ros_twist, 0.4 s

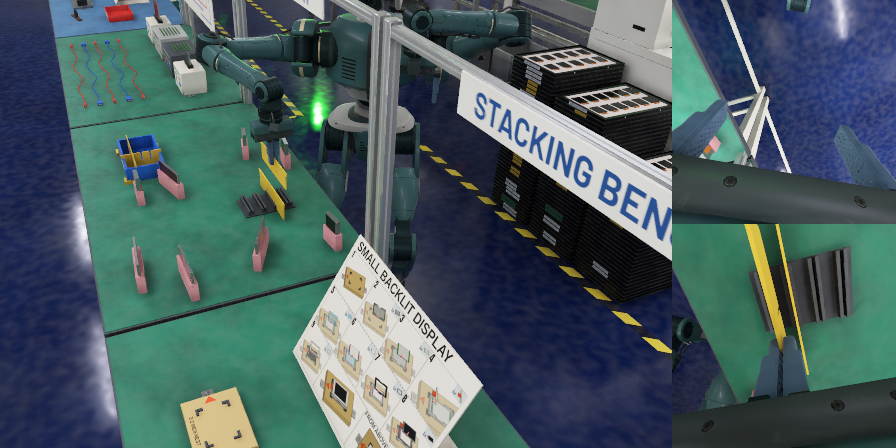R 455 -246 128, 1 0 -100, 50 -87 0, 2. L 395 133 312, 0 0 -100, 0 100 0, 110. Base. Camera 2016 112 960, -83 -9 -55, -12 99 0

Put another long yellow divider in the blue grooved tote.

right_twist: {linear: {x: -0.074, y: -0.221, z: 0.024}, angular: {x: 0.00, y: 0.00, z: 0.00}}
right_gripper: {position: 0.000}
left_twist: {linear: {x: 0.000, y: 0.000, z: 0.000}, angular: {x: 0.00, y: 0.00, z: 0.00}}
left_gripper: {position: 0.110}
cmd_vel: {linear: {x: 0.000, y: 0.000}, angular: {z: 0.000}}
